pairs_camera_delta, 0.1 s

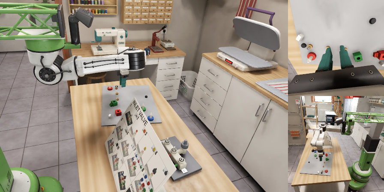R -147 -81 1357, -7 85 53, 44 50 -75, 24. Base. Camera 769, 7 -84 -53

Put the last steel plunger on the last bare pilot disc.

position x=-26 y=-23 z=+40 rotation rx=+0.2 ry=+0.1 rz=+0.0 | base forward=+0 left=+0 turn_left=+0.0
